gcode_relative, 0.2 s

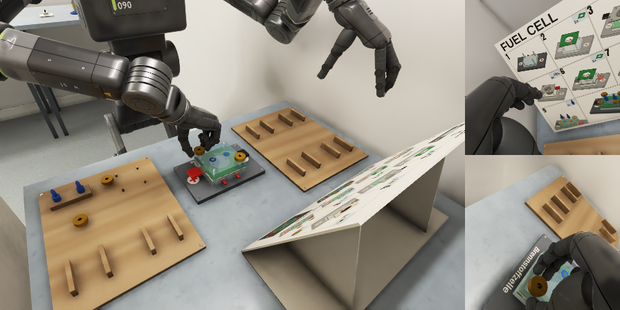R 448 -36 60, 0 0 -100, -19 98 0, 28, tips 15 26 124, 23 68 126, 7 68 125, -10 40 66, -22 38 59. L 618 224 235, 0 0 -100, -94 -33 0, 96, tips 15 12 123, 21 -106 124, 4 -106 125, -13 -107 122, -28 -105 102. Base. Camera 889 -249 446, -63 45 -64, 56 83 3

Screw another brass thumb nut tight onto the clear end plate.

T1 G91 G1 X0.1 Y0.6 Z-0.4 A0.3 B-0.4 C24.1 S27.3
